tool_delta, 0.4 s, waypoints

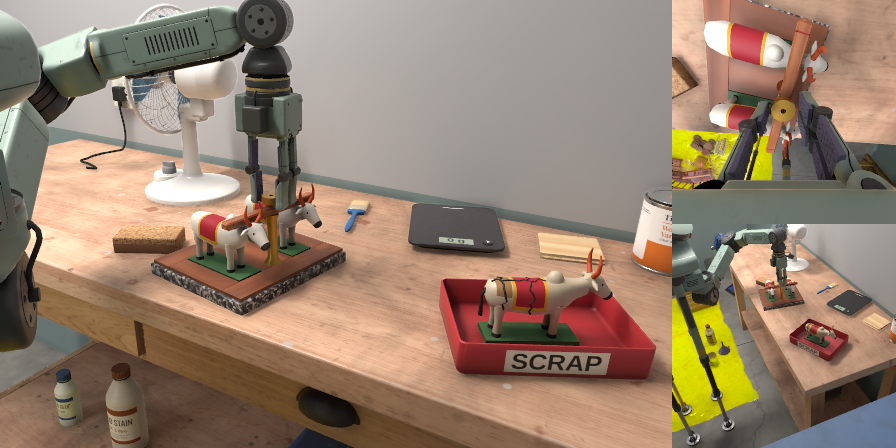R -94 276 835, 1 100 0, 91 -1 -42, 37. Base. Camera 417, 1 36 93, 100 -2 0

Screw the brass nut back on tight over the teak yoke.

R500500500500500393500 B500500500
